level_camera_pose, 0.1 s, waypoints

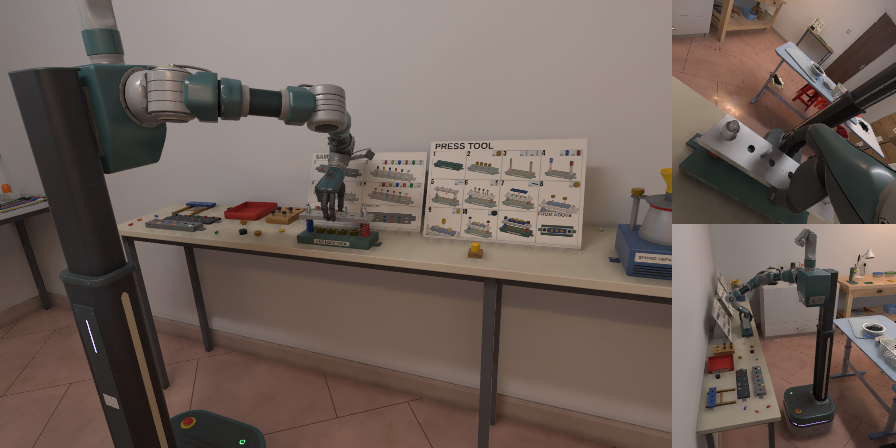R -30 365 1211, -2 100 0, -44 -1 -90, 49, tips 15 15 125, 24 79 126, 6 79 126, -10 43 56, -22 41 51. Base. Camera 457, -2 31 95, 100 8 0
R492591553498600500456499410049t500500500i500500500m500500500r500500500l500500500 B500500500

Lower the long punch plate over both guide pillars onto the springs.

R492592553498600500456499410048t500501500m500499500
